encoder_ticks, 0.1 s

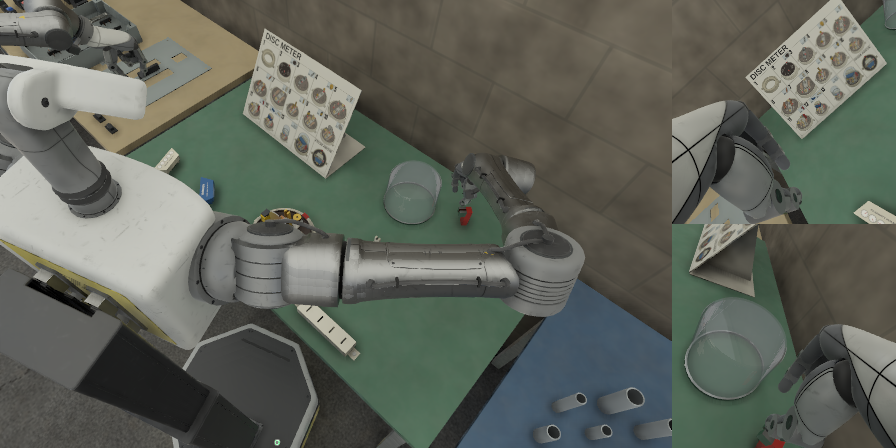R joints 51 84 -72 97 105 -30 -24, 617 -476 154, 0 1 -100, 79 61 1, 16, tips 15 28 134, 17 73 135, 7 47 81, -11 43 71. L joints 67 107 -79 127 93 -34 7, 525 439 315, 0 0 -100, -87 50 0, 12, tips 15 -31 134, 16 -71 135, 7 -47 80, -11 -43 71. Torso joints 872. Base. Camera -122 -429 1044, 49 21 -84, 40 -92 1
2627,3006,1233,3153,3246,1701,1770,16,15,28,134,17,73,135,7,47,81,-11,43,71,2814,3267,1153,3492,3108,1662,2124,12,15,-31,134,16,-71,135,7,-47,80,-11,-43,71,872,0,0,2048

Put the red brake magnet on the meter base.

2637,2988,1183,3107,3158,1757,1915,16,15,28,134,16,73,135,7,47,80,-11,43,71,2816,3268,1155,3492,3111,1659,2123,12,15,-32,134,16,-71,135,7,-47,80,-11,-43,71,870,0,0,2048
